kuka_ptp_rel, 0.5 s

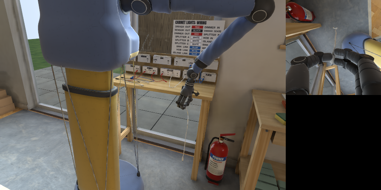R joints 42 87 -100 126 -33 -25 -43, 301 -475 791, 4 15 -99, -90 44 3, 2, tips 0 -14 158, 15 10 160, -15 12 160. Torso joints 879. Camera -963 -661 1377, 86 34 -37, 38 -93 1

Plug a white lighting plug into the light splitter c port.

PTP_REL {A1 7.90, A2 9.22, A3 4.69, A4 5.92, A5 -9.62, A6 3.43, A7 27.95}
GRIP(0.0)
SET_torso({t1 -1.3})
